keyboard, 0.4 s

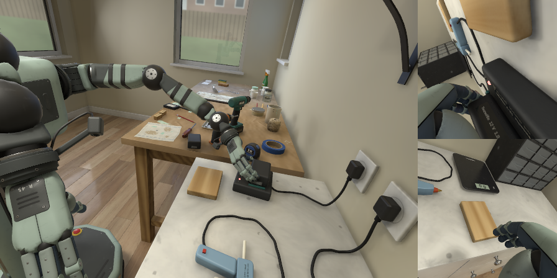R -152 276 184, 16 97 20, 46 11 -88, 81, tips 13 -23 97, 18 101 97, 4 102 98, -10 102 95. L 177 362 530, 82 54 -18, 23 -3 97, 81, tips 8 10 102, 15 -92 101, 1 -92 103, -11 -92 101. Camera 416, 4 44 89, 100 -10 0

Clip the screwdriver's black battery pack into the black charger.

L> a1 f9 w1 j1 x6 thumb 0 -7 1 index 0 -5 0 middle 1 -1 0 ring -2 -5 -2
